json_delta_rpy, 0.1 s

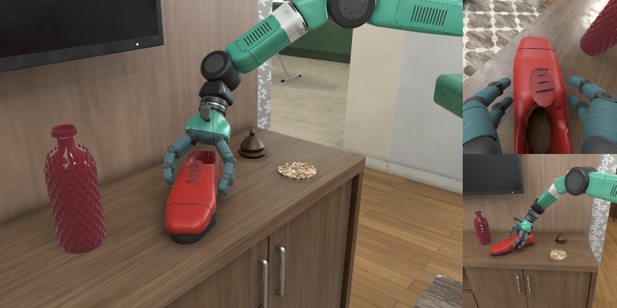R 771 183 832, 24 62 -75, 97 -20 14, 95, tips 18 -55 147, 18 56 146, -18 57 146, -18 -57 146. Camera 736 998 1231, -4 -92 -39, -100 5 -2

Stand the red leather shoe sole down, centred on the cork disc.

{"arm": {"position": {"x": -0.1, "y": 0.6, "z": -0.8}, "grip": 0.73, "thumb": {"thumb_x": 0.0, "thumb_y": 1.2, "thumb_z": 0.0}}}
